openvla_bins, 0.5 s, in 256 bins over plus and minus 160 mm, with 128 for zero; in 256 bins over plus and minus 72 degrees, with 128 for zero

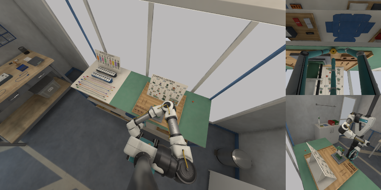R 6 280 1099, 28 -14 95, -64 -77 7, 33, tips 0 -23 200, 20 11 199, -20 11 199. Base. Camera 1136, 0 -48 -88

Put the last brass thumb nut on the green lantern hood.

133 126 145 128 128 128 48 128 128 128 128 128 128 128 128 128 128 128 128
